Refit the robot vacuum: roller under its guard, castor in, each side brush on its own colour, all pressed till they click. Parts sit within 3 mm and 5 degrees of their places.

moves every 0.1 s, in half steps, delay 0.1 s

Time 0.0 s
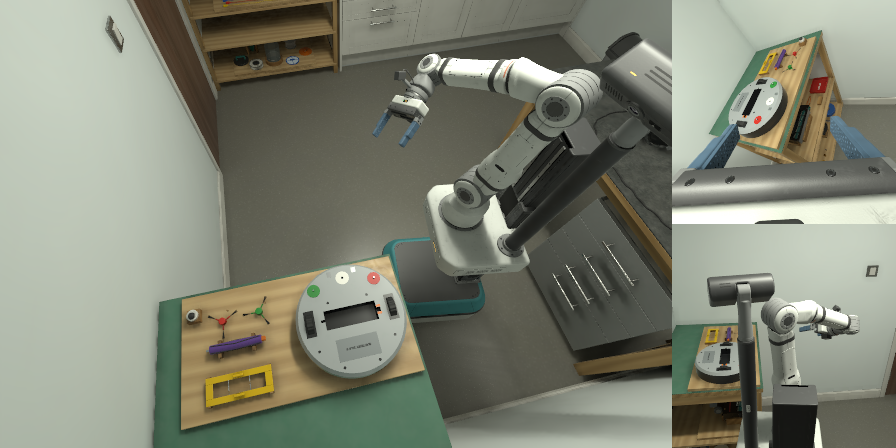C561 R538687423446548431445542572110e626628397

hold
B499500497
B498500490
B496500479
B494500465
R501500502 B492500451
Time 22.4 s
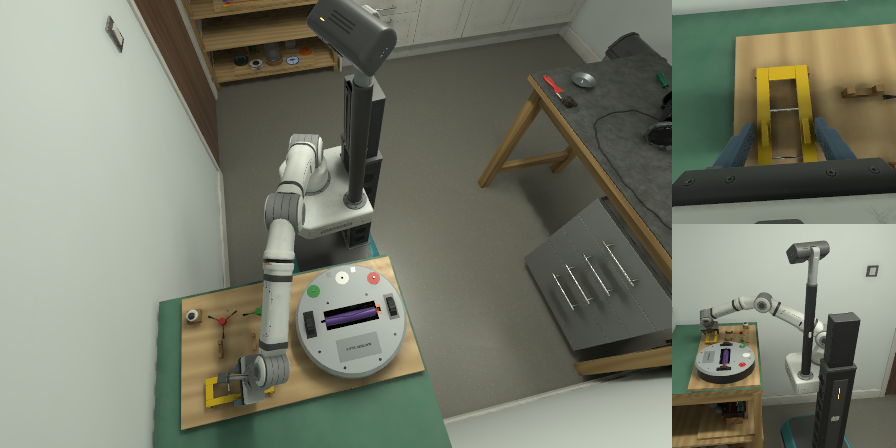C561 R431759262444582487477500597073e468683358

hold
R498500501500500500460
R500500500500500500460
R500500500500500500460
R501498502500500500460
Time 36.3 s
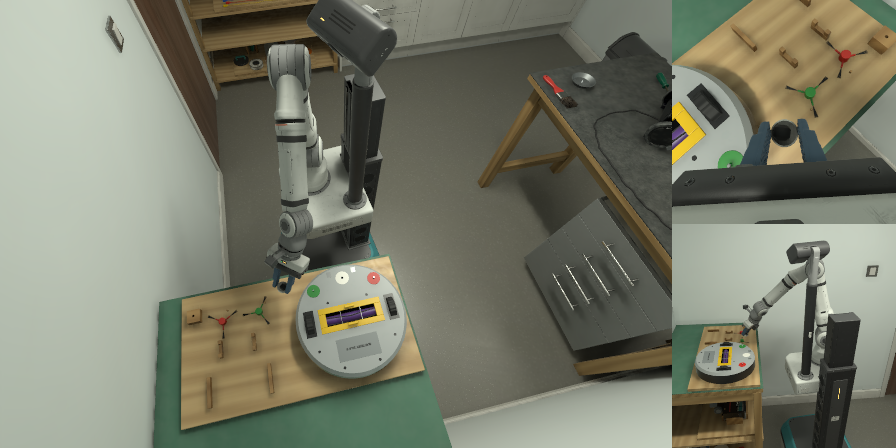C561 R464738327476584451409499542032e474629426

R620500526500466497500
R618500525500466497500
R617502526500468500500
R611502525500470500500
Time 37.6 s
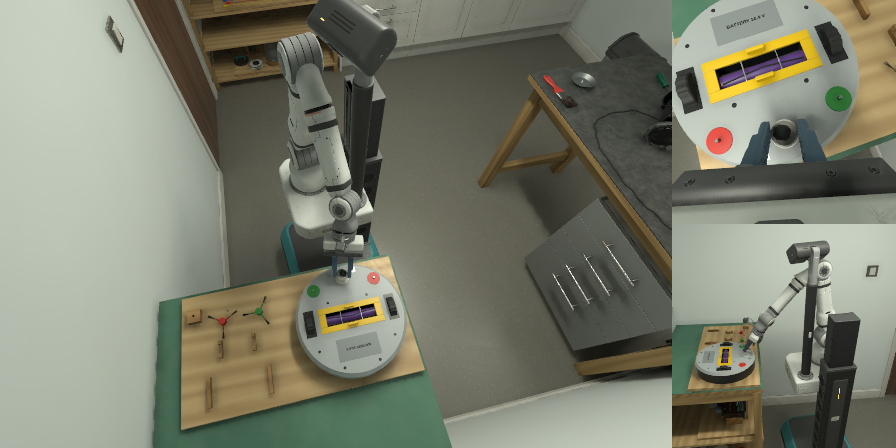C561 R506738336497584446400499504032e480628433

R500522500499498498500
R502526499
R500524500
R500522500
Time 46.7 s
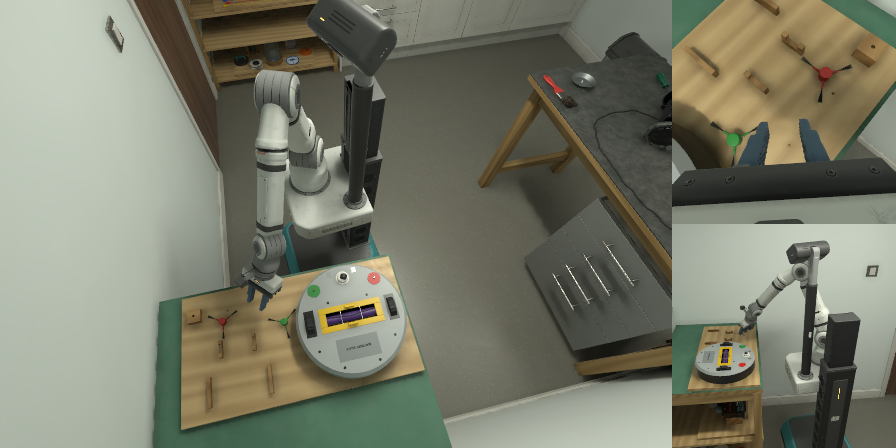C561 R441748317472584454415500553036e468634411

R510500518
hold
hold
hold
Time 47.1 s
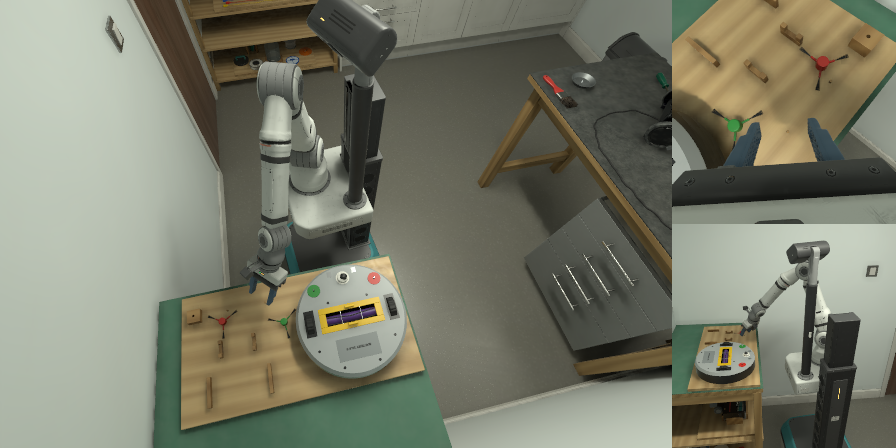C561 R444747322472584454415500553056e469633414

hold
hold
R515496490503498497500
R534492482507498496500
R560486469514496491500
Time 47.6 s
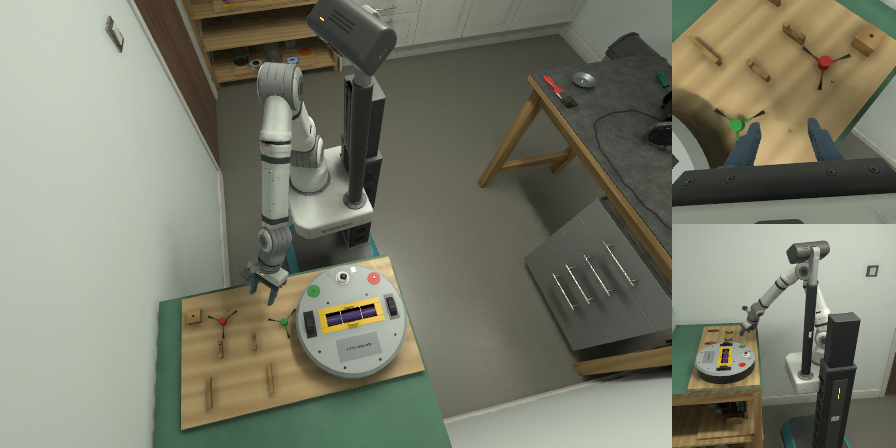C561 R446747321473585455415500552056e469633414

R576484461518496490500
R576484461517496489500
R563488469514496491500
R536492484508498494500
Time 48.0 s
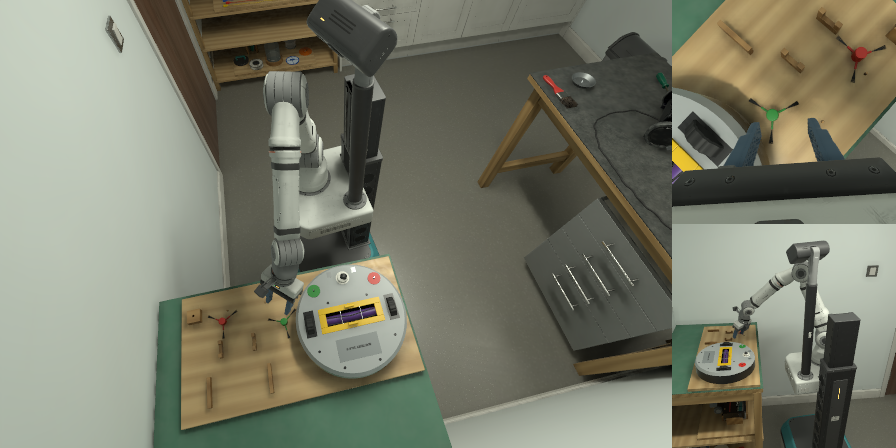C561 R460744313479591464414500550056e472635409

R513496494503498497500
hold
hold
hold
R495518491500500500472
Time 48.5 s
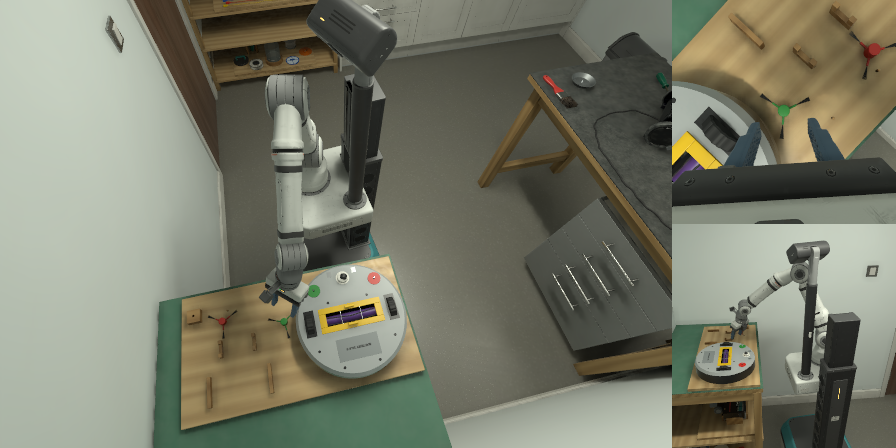C561 R463743312481592467413500549056e473635408

R490538482
R487554475
R487556475
R489550480
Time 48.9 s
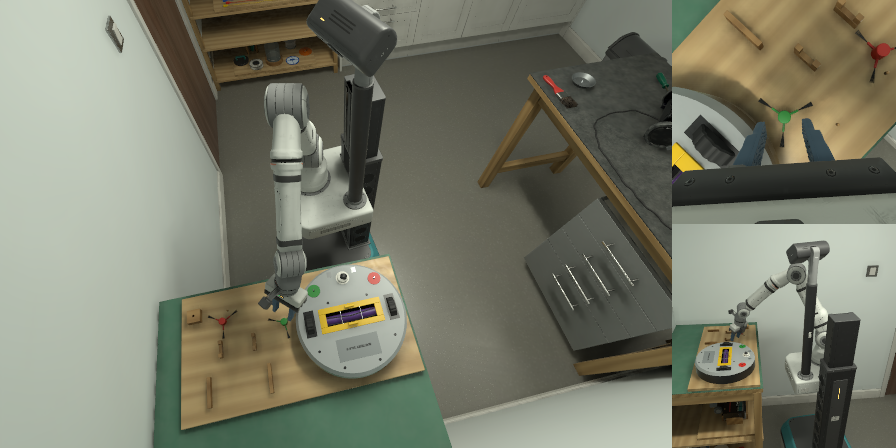C561 R461749309481592467413500549038e473638402

R493542488
R495534494
R499530498
R499522498
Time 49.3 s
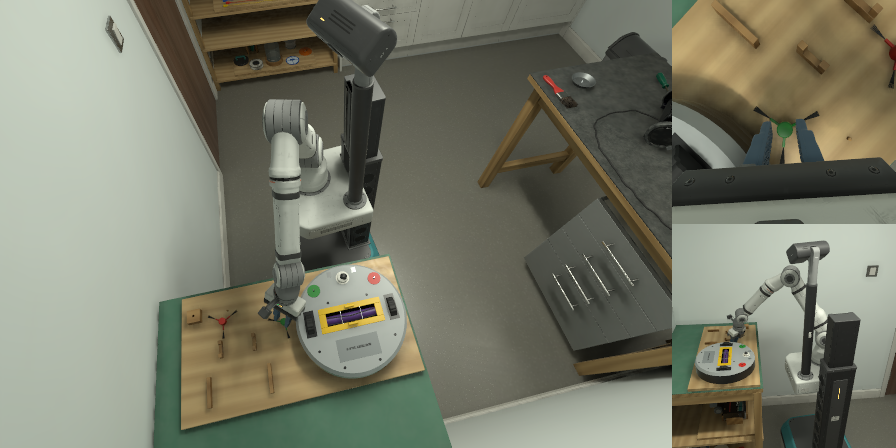C561 R459759306481592467413500549028e472642395

R500514500
hold
hold
hold
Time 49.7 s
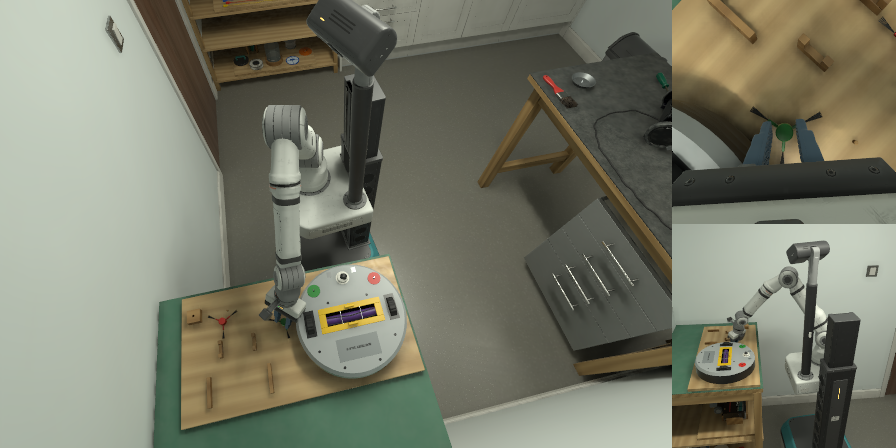C561 R459762306481592467413500549028e472644393

R500500500500500500472
R500500500
hold
hold
hold
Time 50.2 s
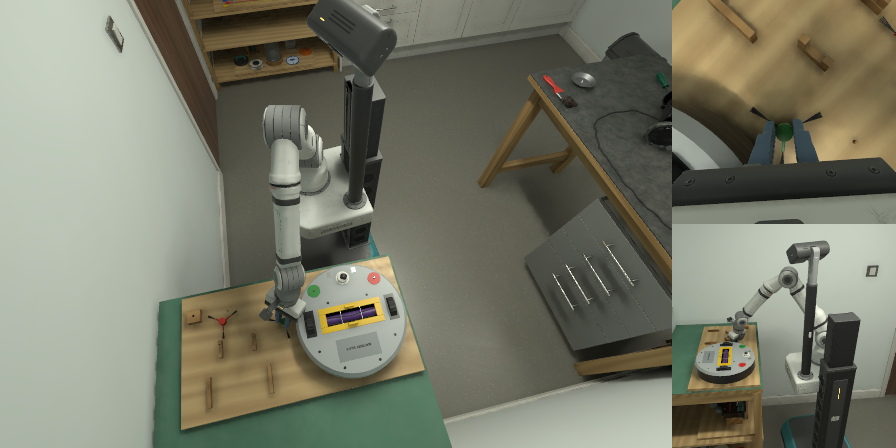C561 R459762306481592467413500549020e472644393

hold
hold
hold
R500478500
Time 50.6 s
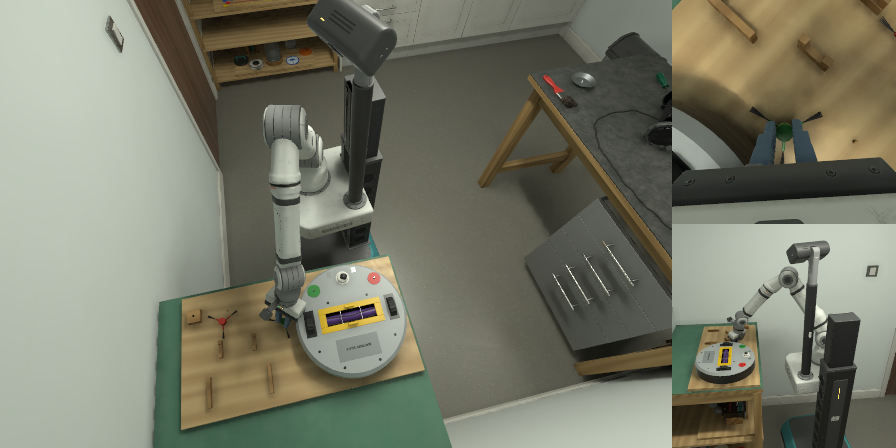C561 R459762306481592467413500549019e472644393

R501452502
R508420506
R514406511
R529404523500498500500
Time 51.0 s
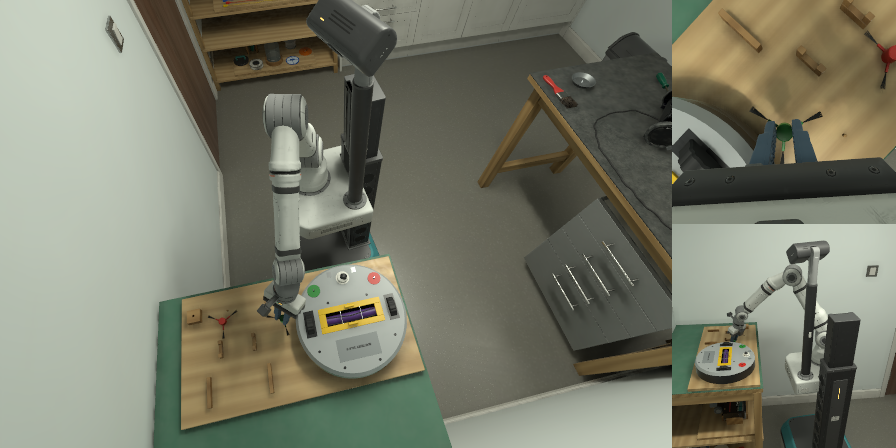C561 R460751307481592466413500549019e472640398

R545418536500496500500
R563444552500494500500
R573472561500492500500
R575494563502492499500
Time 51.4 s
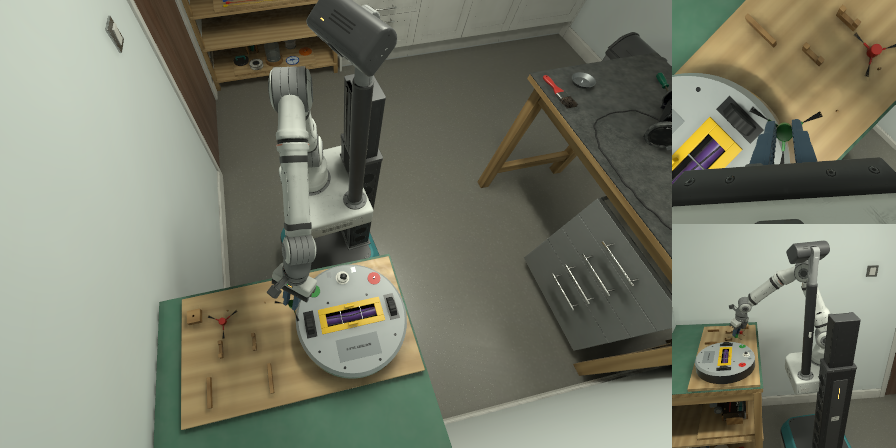C561 R470736315482592466411500547019e475634412

R567506556502494499500
R547514539
R527520524500498500500
R510516510
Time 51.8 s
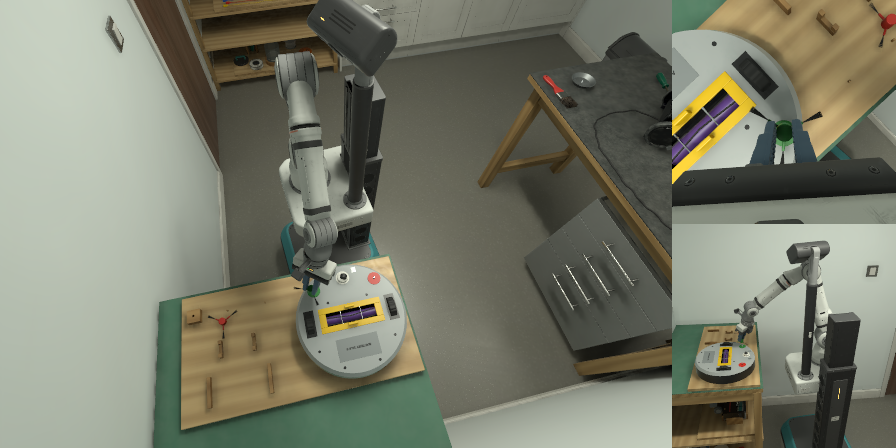C561 R482738325483592465410500543019e478631420

hold
hold
hold
R500510500
R501520502501500502500
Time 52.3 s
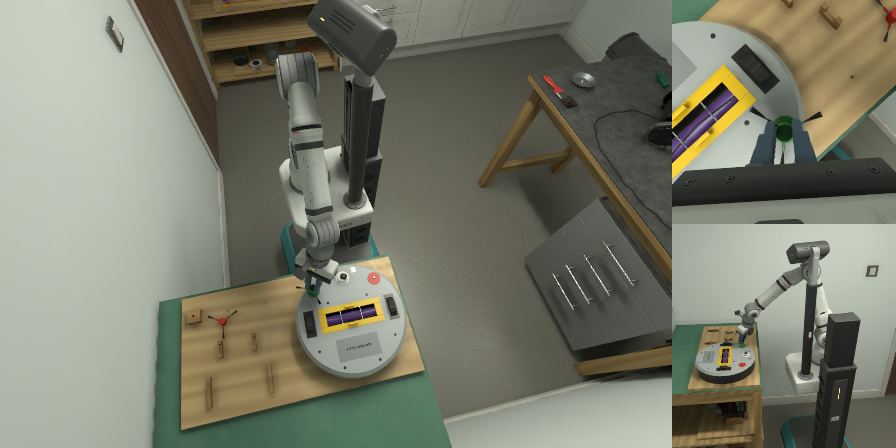C561 R483739326484592465410500543019e479631420

R501526502
R500522500
R500514500
hold
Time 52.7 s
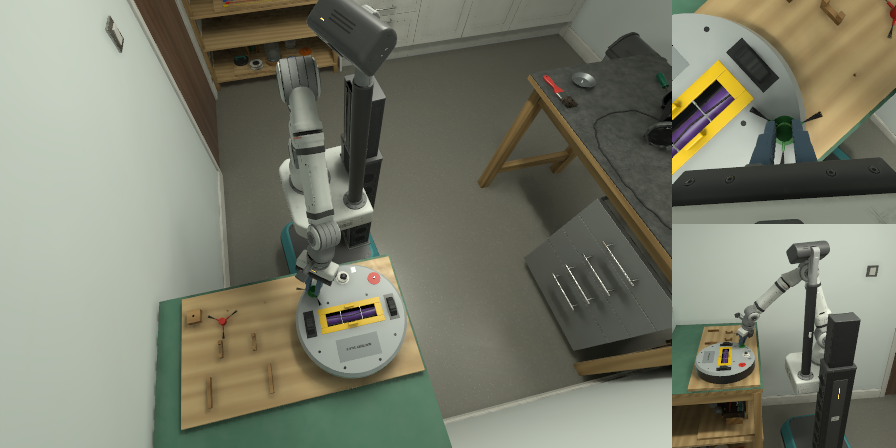C561 R483743326483592465410499543019e479632417

hold
R500518500
R499526498502500499500
R497532497
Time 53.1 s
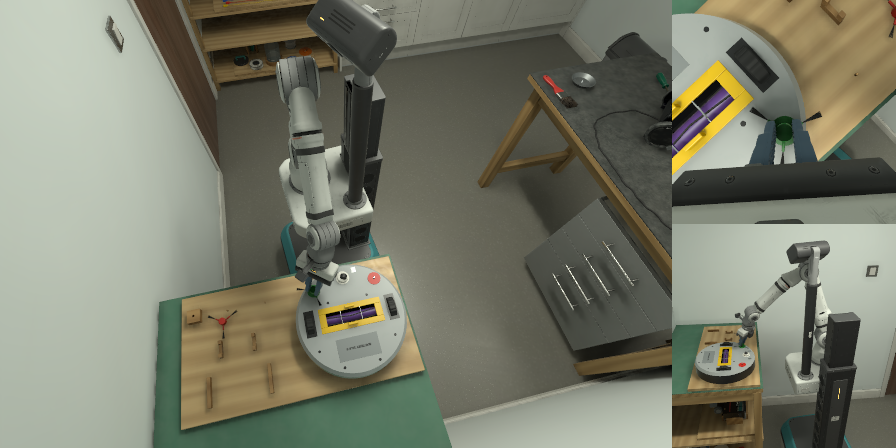C561 R483743326483592465410500543019e479632417

R497536497504500499500
hold
R499534498
R499520498503500500500
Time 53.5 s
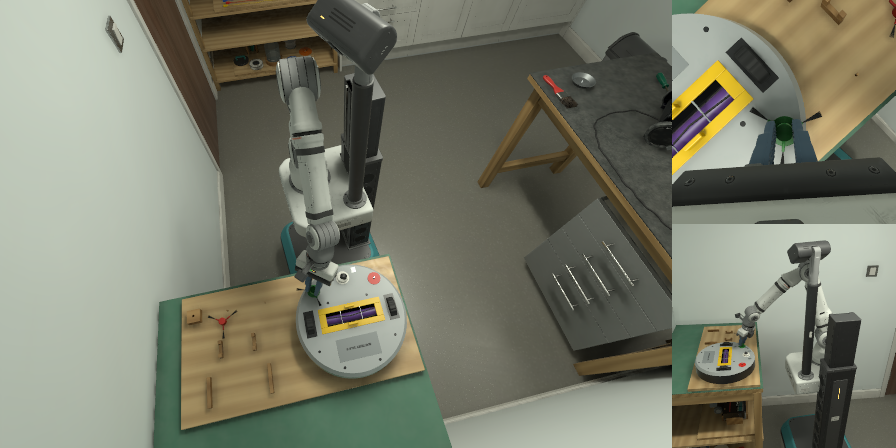C561 R483744326484592465410500543019e479632417

R500506500
R500500500
R500496500
hold
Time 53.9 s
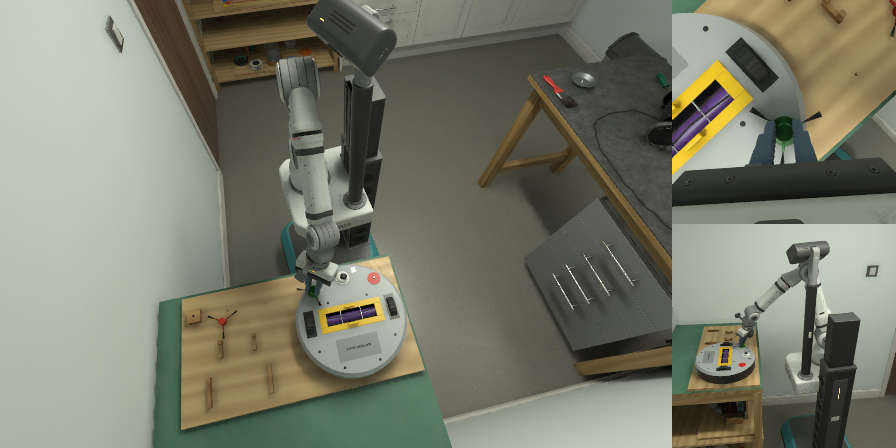C561 R483744325484592465410500543019e479632418

hold
hold
R500496500498500501517
hold
hold
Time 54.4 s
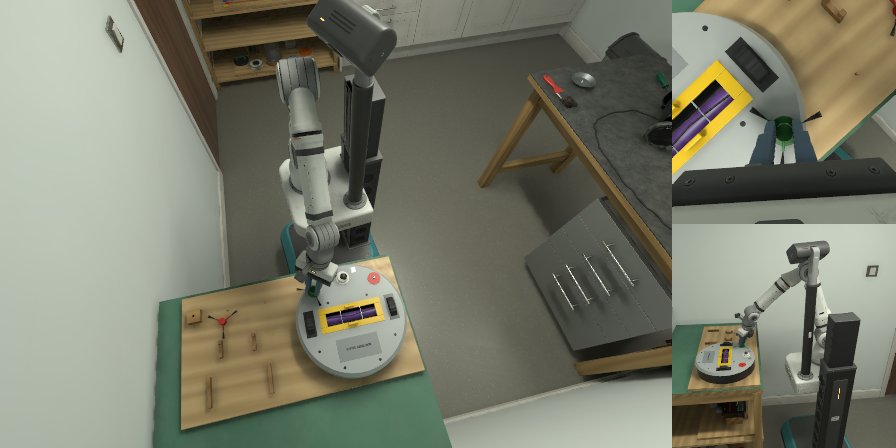C561 R483744326484592466410500543019e479632417

hold
hold
hold
R500490500
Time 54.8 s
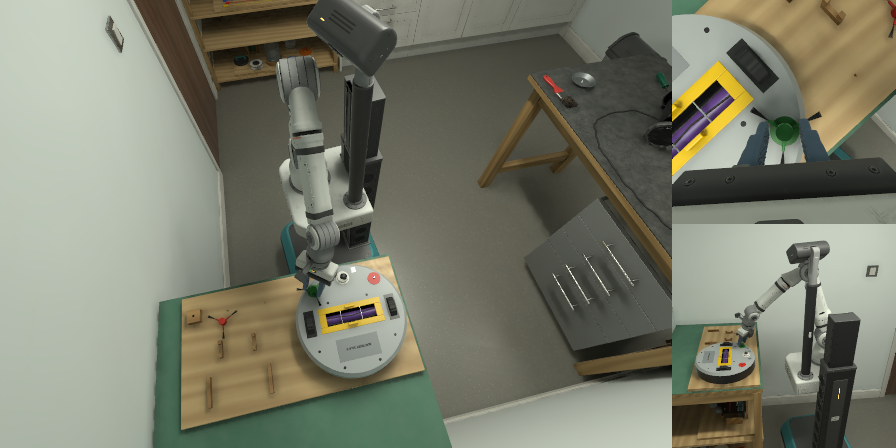C561 R483743325483592465410500543036e479632418

R500472500
R489460499
R469464497498504501500
R441476488497508503500
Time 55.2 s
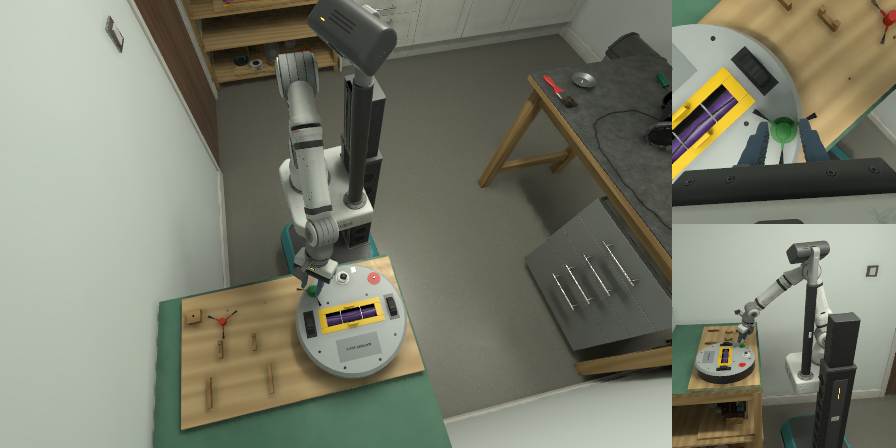C561 R482737325483592465410500543036e478631421

R416492483495510504500
R398506480493512504520
R391516481491514505500
R390520479491514505500
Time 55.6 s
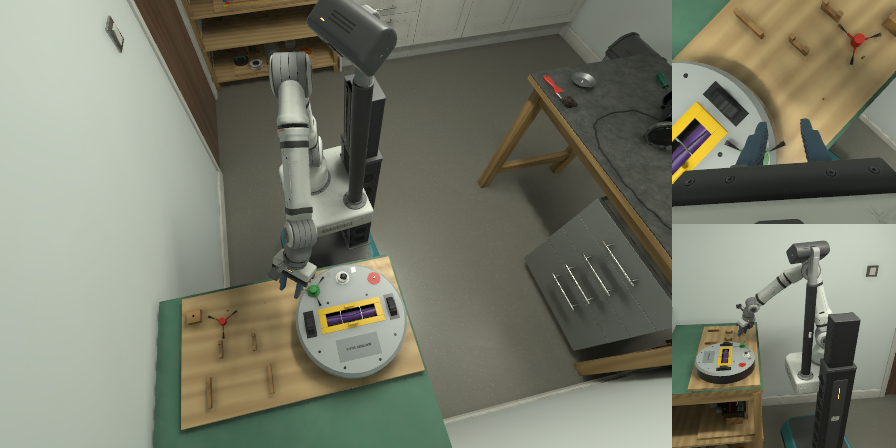C561 R464736322479590463413500550043e475631421

R391522481492514506500
R390526479492514506500
R390526479492514506500
R393526479492512506500
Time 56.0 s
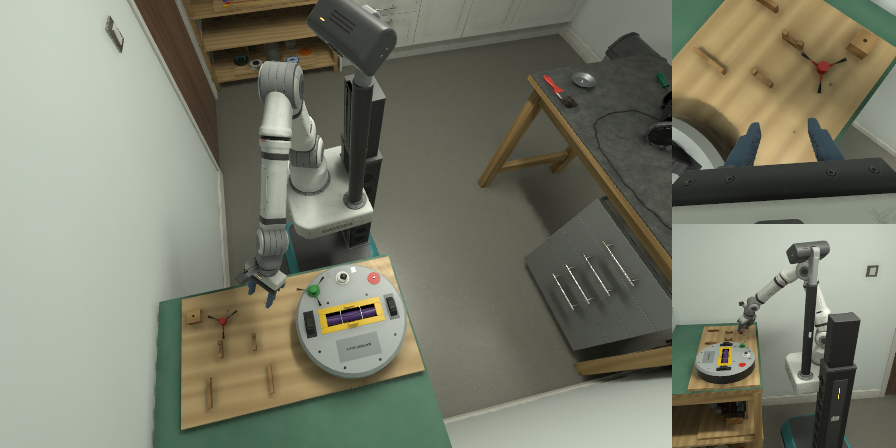C561 R442741318472587460418500558056e469633415

R395526480492512506500
R408522482494512505500
R427518487495510504500
R454510491497506503500
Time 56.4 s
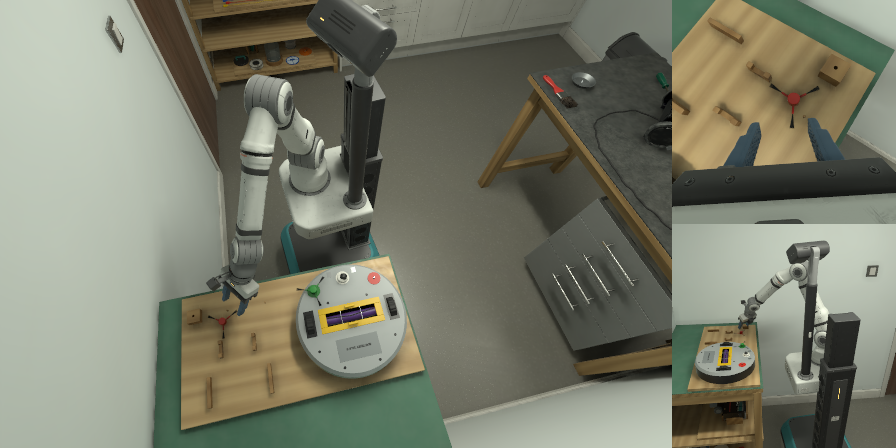C561 R422746314466585459423500564056e462636407

R479504496
R494500499
hold
hold
R492514491498500501480
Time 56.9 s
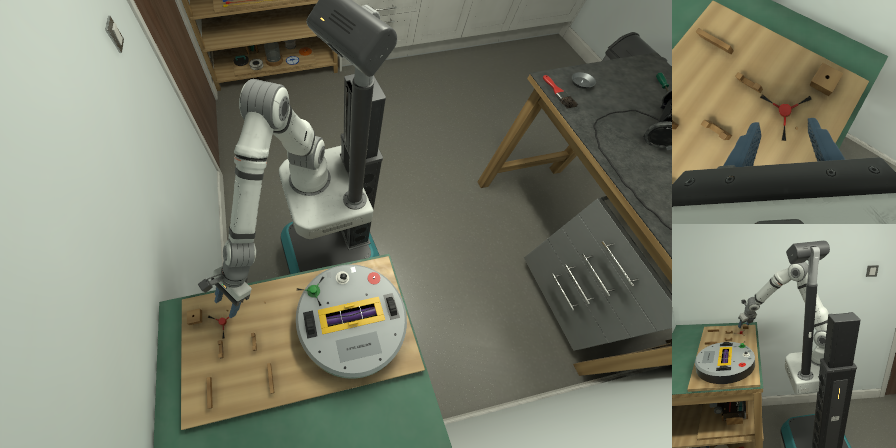C561 R418747313464584459425500566056e460638405

R483530483
R479544478
R479544478
R482538481
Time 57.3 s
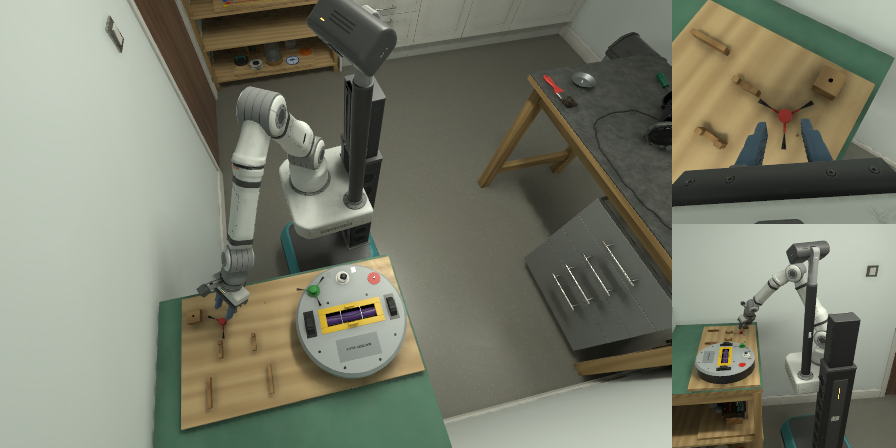C561 R415752311464584459425500566036e458640400

R483532483
R487526487500502500500
R490524490
R492516491
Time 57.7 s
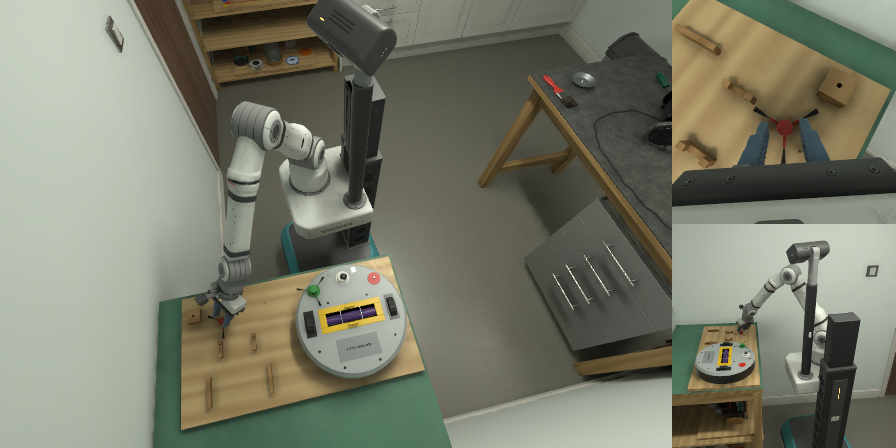C561 R412759307464584459425500566036e454645394

R495508494
R499502498
hold
R500500500500500500464
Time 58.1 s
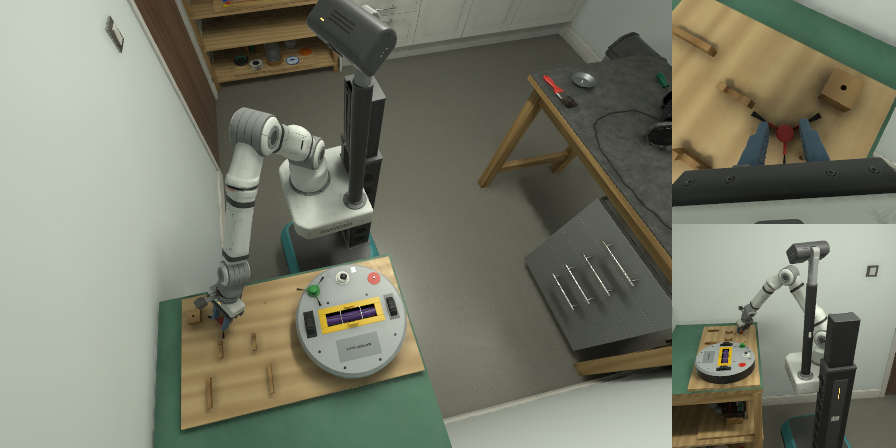C561 R411761306464584459425500566036e453647392

hold
hold
hold
hold
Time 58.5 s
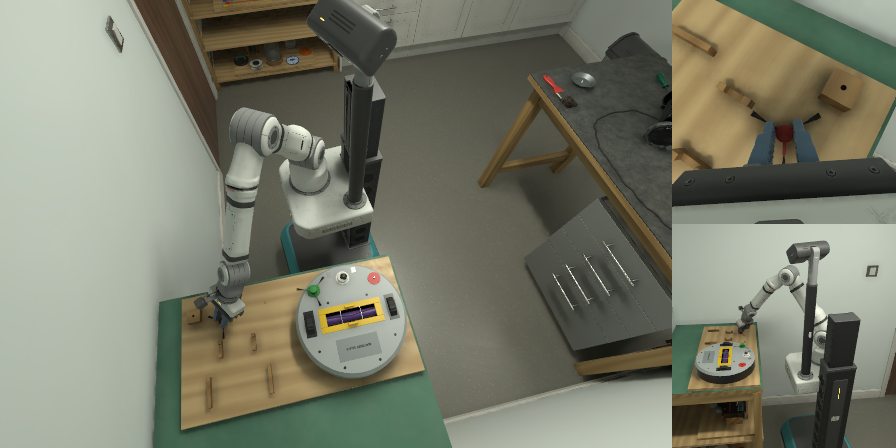C561 R411761306464584459425500566021e453647392

hold
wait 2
R503478500
R507454502500498500500
R526428507500494500500
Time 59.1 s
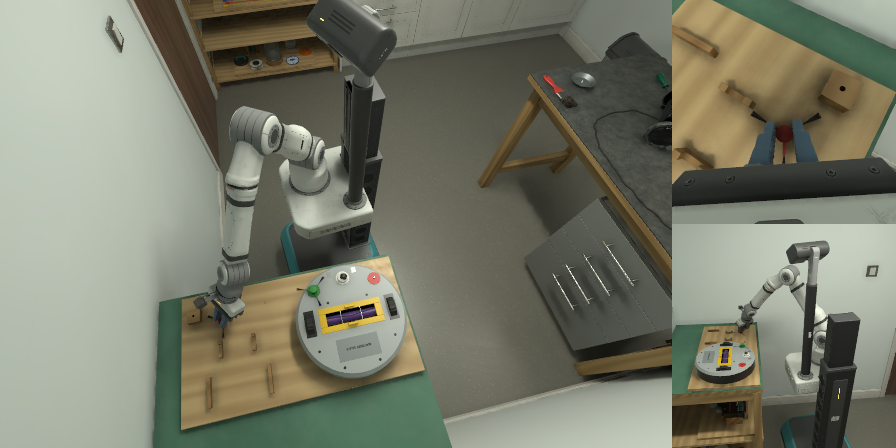C561 R411759306464584459425500566020e454646392

R547418513500490500500
R574422517500484500500
R590436522500480500500
R603454525502478499500
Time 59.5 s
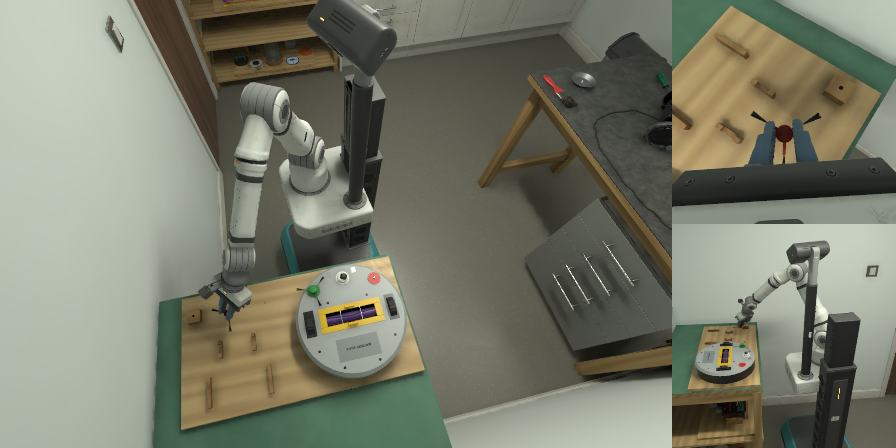C561 R422744309467583456420500560020e460638403

R608466525502478499500
R612476527502476499500
R612482527500476500500
R614488528499476498500
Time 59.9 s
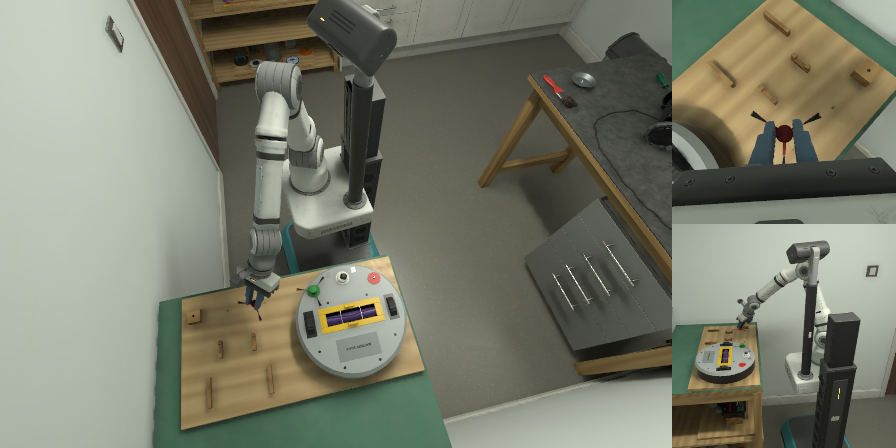C561 R444737314474584452411499546020e468633415

R614492528499476498500
R614496528502476499500
R615500527502476499500
R617502529502476499500
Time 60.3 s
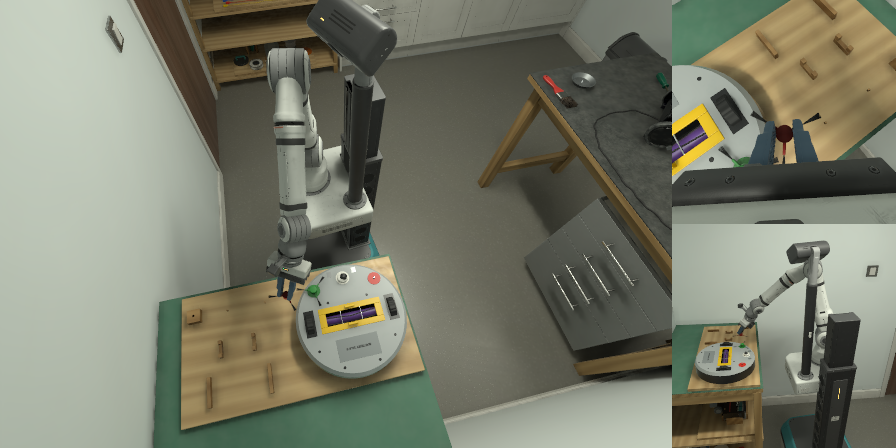C561 R467735320483584448405500531020e474630423

R617502529500474500500
R615502530500474500500
R615502527499476498500
R615502527500476497500
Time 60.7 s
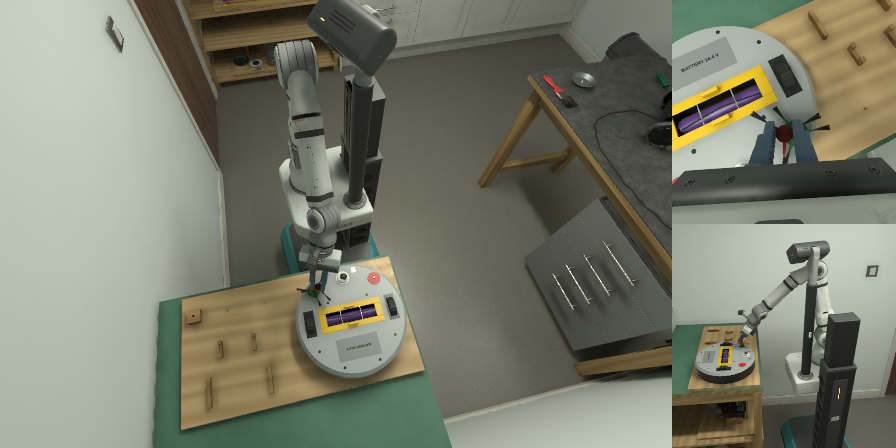C561 R490735326492583446401499514020e478629428

R617504529502476499500
R615504530502476499500
R614506528500476500500
R603508525500478500500
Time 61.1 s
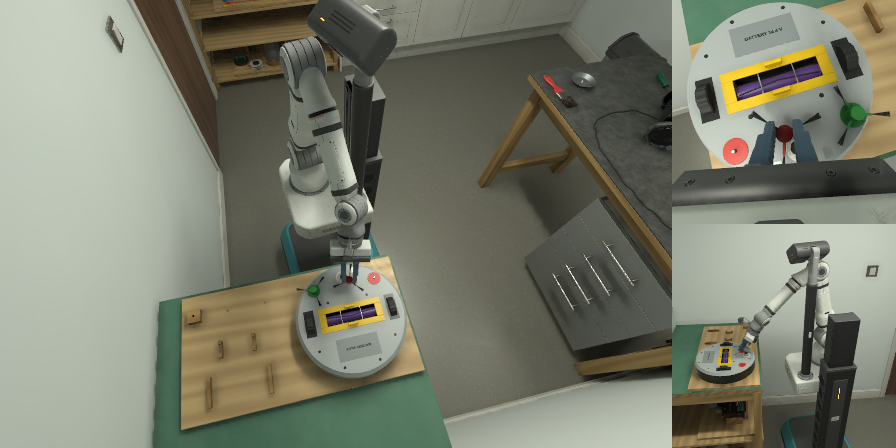C561 R514736332501584445400500498020e482629430

R587510522502480499500
R561512515500486497500
R535514508500492497500
R515512503
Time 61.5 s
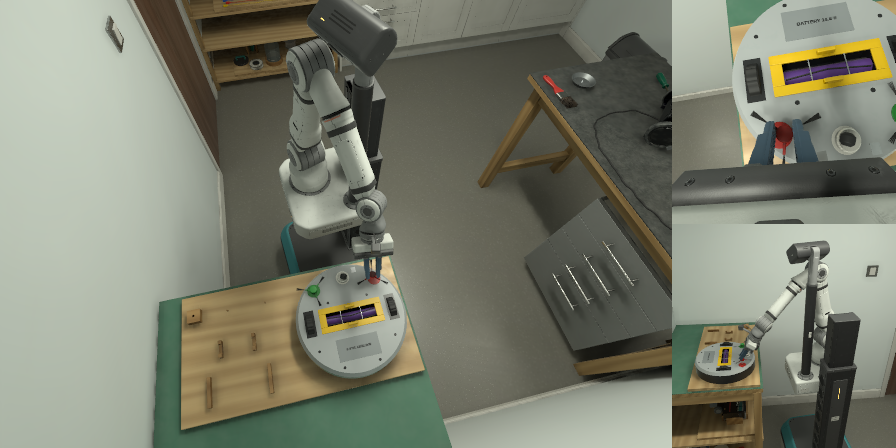C561 R529738336508584446401500486020e486630428

hold
hold
hold
hold
R499510498498500501500
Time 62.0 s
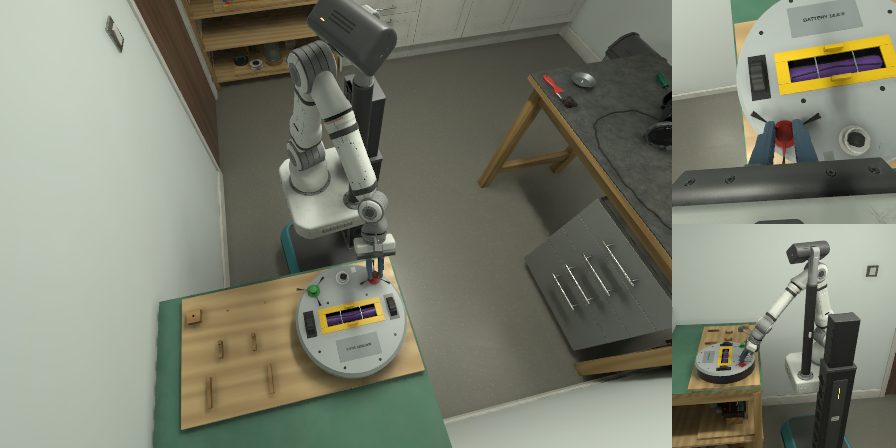C561 R531739336508584446401500485020e487630427

R500518497
R502524499
R500520500
R498516501
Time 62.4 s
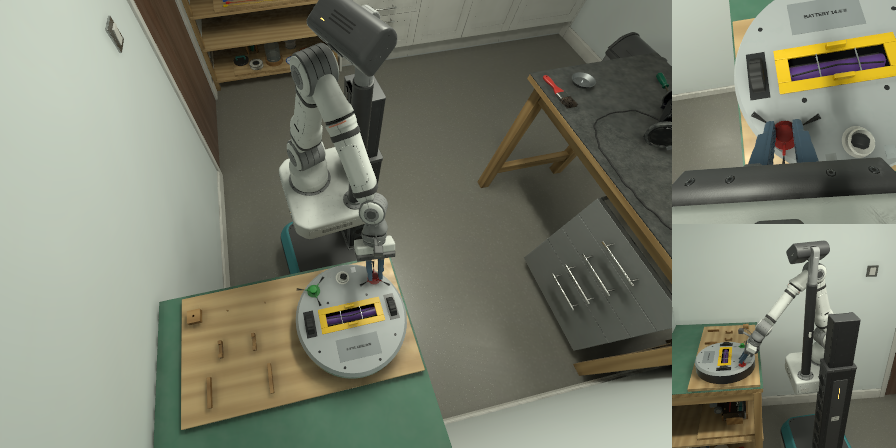C561 R531742336508583445401500485020e488631425

hold
hold
R500516497503500500500
R499526496
R499532496504500502500
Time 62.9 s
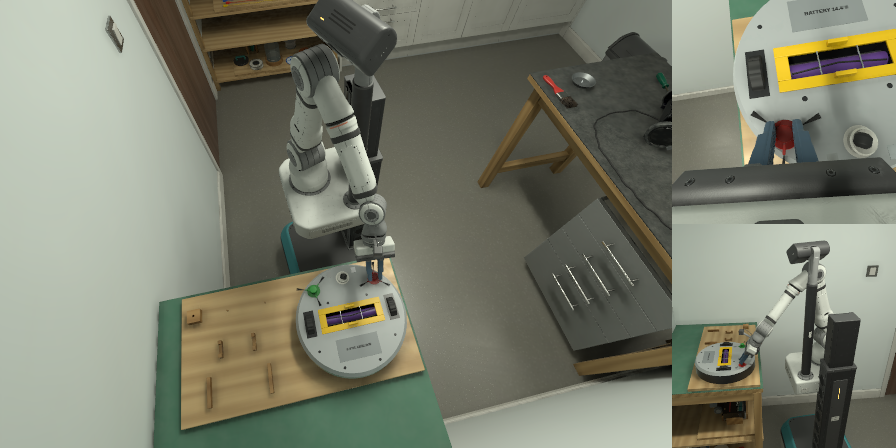C561 R531743336508583445401500485020e489631424

R501534494
R501534494
R501532494
R499520496
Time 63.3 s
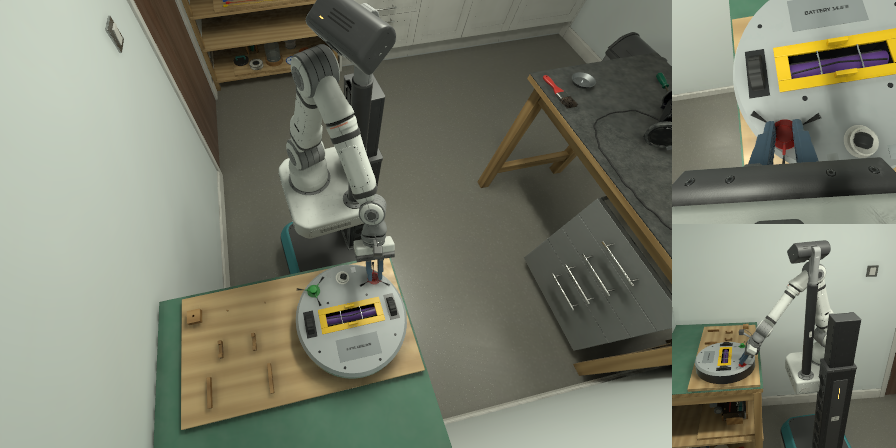C561 R531743336508583445401500485020e489631424

R499506498503500500500
R499500498
R500496500
hold
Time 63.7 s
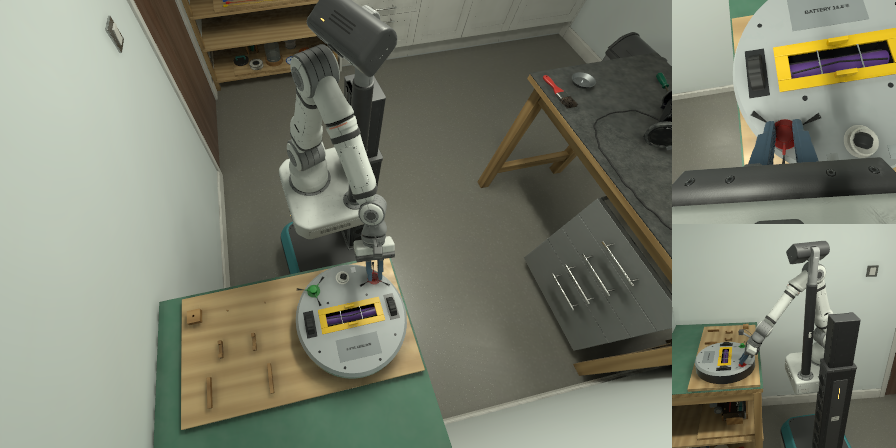C561 R531743336508584446401500485020e489631425

hold
hold
R500496500500500500516
hold
hold
